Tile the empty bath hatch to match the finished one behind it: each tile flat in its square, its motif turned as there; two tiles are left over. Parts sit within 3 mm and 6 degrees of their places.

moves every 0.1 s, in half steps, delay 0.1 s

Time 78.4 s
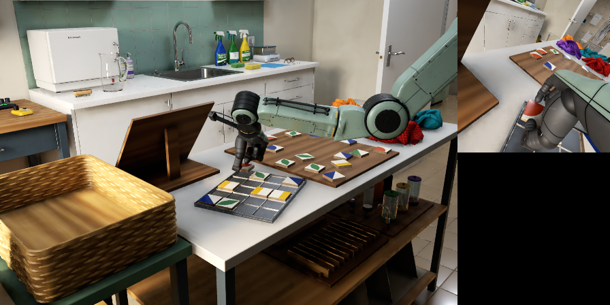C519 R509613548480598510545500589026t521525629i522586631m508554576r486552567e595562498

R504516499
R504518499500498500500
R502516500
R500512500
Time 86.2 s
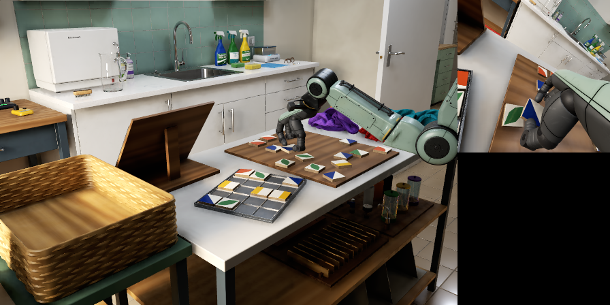C519 R547606567500600501455500589026t522525629i522586631m508554576r486552568e634581502

R454500408498476500500
R454500408498476500500
R456500406498476500500
R456500406498476500500
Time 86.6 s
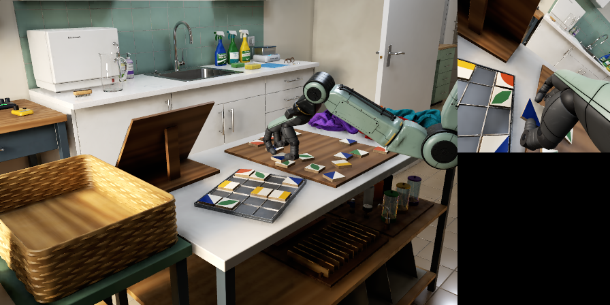C519 R537606546500600501439500579026t522525629i522586631m508554576r486552568e634581497

R456500408498476500500
R456500408498476500500
R456500408498476500500
R454500408498476500500
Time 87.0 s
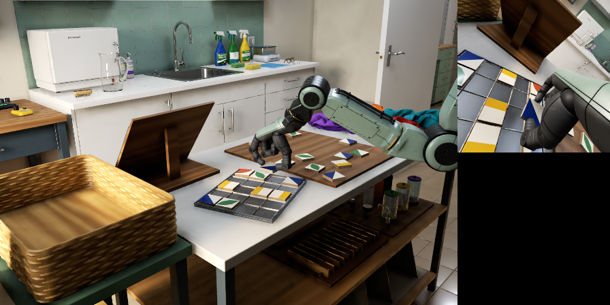C519 R527606526501600501426500567026t522525629i522586631m508554576r486552568e631581493

R454498408499476502500
R457504412499476502500
R463518421498478500500
R473526441498484500500
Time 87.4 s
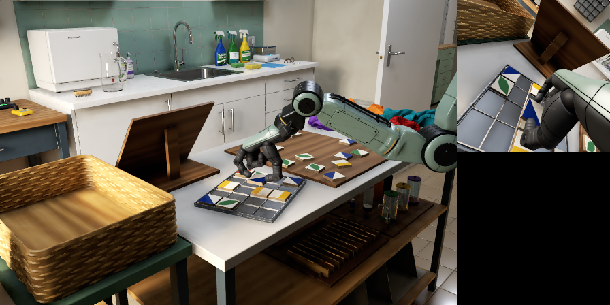C519 R518607505500600501415500552026t522525629i522586631m508554576r486552568e627580489

R484532471498490500500
R496528493
hold
hold
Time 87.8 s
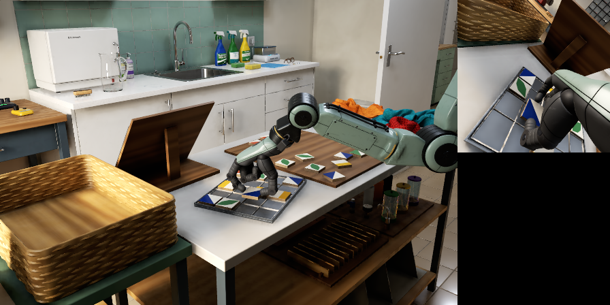C519 R515613499501600500411501546026t522525629i522586631m508554576r486552568e626580487

R500498500500500502500
hold
R500500500
R500504500
